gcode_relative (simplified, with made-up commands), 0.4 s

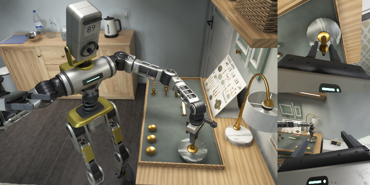R 260 -298 521, 69 72 -7, 69 -63 36, 110. L 570 283 130, 0 0 -100, 18 -98 0, 36. Base. Camera 992 -391 983, -64 50 -58, 64 76 -6

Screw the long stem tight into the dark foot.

T2 G91 G1 X0.2 Y0.1 Z0.3 A0.0 B0.0 C34.9 S36.1
